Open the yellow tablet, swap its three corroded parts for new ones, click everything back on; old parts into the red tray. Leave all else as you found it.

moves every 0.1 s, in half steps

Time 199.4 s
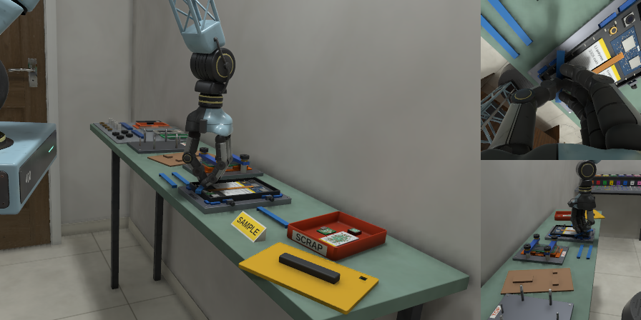C513 R484576515500600500598500481000t500492675i530507677m500509678r470506677e438412469

R500496500m500481491
R500492500
R500486500r500483491
R500482500
R500484500
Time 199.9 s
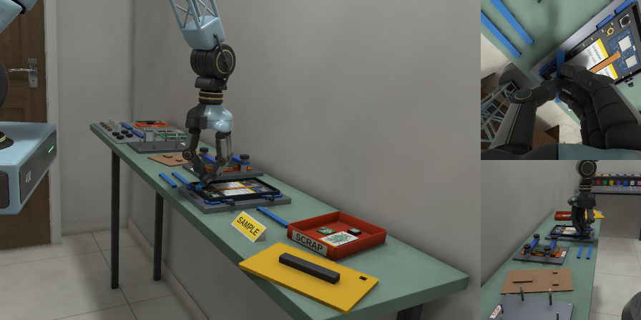C513 R484573515500600500598500481000t500492675i530507677m500509678r470507678e436410467

R500490498
hold
hold
hold
R513498505500496500500
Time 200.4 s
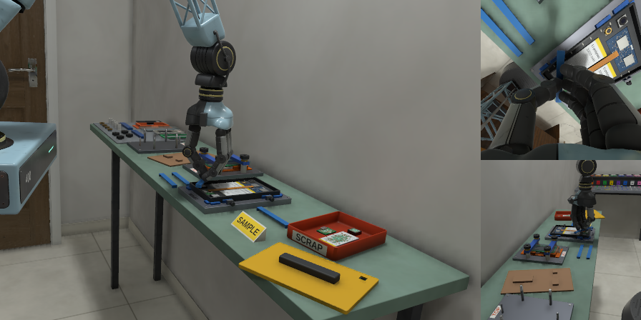C513 R484572515500600500598500481000t500492675i530507677m500509678r470507678e435410467

R526496509498488500500
R535498511498478500500
R539500510498470500500
R545498511498468500500
R550498514498468498500
